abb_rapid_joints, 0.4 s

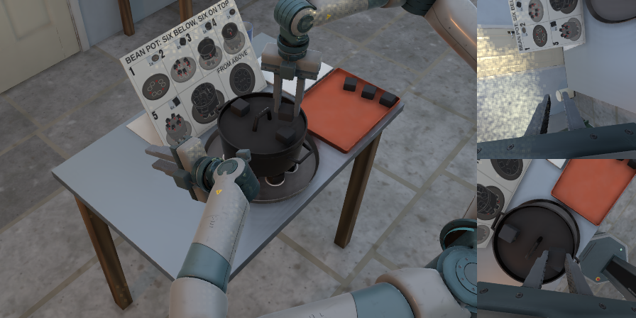R joints 111 15 -95 87 -70 91 -42, 602 -4 206, -1 -1 -100, -91 -41 1, 37. L joints 103 65 -99 128 31 -64 -10, 703 332 227, 91 0 -41, -41 0 -91, 28. Torso joints 566. Base. Camera 72 769 1040, 45 -50 -74, -75 -67 0
T_ROB_R: MoveAbsJ [111.0,14.5,-95.4,87.5,-69.7,91.2,-41.9], vmax, fine, tool0;
T_ROB_R: g_MoveTo 36.8;
T_ROB_L: MoveAbsJ [102.6,64.8,-99.5,127.6,31.2,-64.0,-10.4], vmax, fine, tool0;
T_ROB_L: g_MoveTo 27.7;
Set_torso [566.0];
Set_base [0.0,0.0,0.0];

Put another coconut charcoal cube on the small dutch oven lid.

T_ROB_R: MoveAbsJ [107.1,2.6,-96.0,76.0,-72.3,89.2,-47.4], vmax, fine, tool0;
T_ROB_R: g_MoveTo 0.0;
T_ROB_L: MoveAbsJ [102.6,64.8,-99.5,127.7,31.1,-64.0,-10.3], vmax, fine, tool0;
Set_torso [567.0];
